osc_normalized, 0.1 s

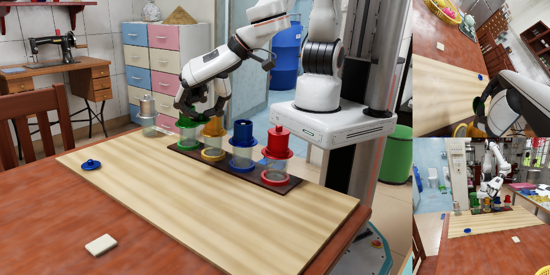R 567 108 912, -4 -29 -96, 94 -34 7, 1, tips 24 50 154, 26 81 156, 9 64 89, -15 61 80, -31 59 72. Camera 902 832 1189, -41 -83 -38, -90 44 -1

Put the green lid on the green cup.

[-0.019, -0.138, 0.039, 0.008, -0.013, -0.021, 1.00, 0.000, 0.000, 0.000, 0.000, 0.000, 0.000, 0.000, 0.000, 0.000, 0.000, 0.000, 0.000, 0.000, 0.000, 0.000]
